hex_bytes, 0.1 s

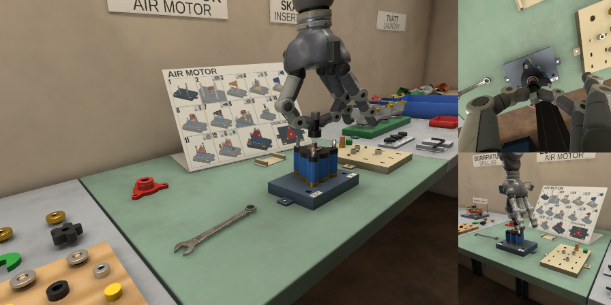R 164 116 537, 5 100 2, 96 -5 27, 10, tips 0 -19 157, 30 98 175, 0 14 159, -30 108 170. Base. Camera 250, -2 28 96, 100 7 0

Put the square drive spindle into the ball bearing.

7FC7FD7FE7FF7F97F4FFF800800800800800800800800800800800800800800800
